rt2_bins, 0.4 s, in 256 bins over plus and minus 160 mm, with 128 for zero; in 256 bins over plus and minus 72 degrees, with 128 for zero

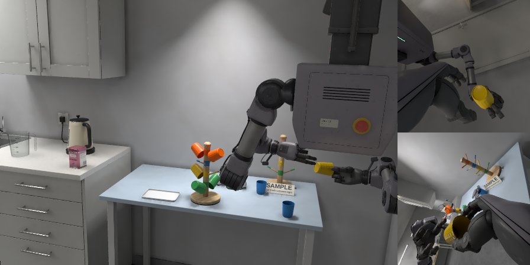R 427 -4 1081, -46 87 17, 82 49 -30, 51, tips 15 12 125, 23 78 126, 5 78 125, -12 43 56, -28 40 51. L 386 91 1124, 48 -84 -26, 83 53 -16, 70, tips 14 -4 124, 24 -89 125, 5 -89 125, -11 -40 66, -27 -38 59. Base. Camera -1181 71 1568, 92 31 -22, 33 -95 3

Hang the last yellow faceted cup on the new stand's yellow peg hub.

0 132 133 138 135 131 130 158 128 128 128 128 128 128 128 128 128 128 128 128 128 128 128 128 128 128 128 128 128 69 128 128 128 128 128 128 128 128 128 128 128 128 128 128 128 128 128 128
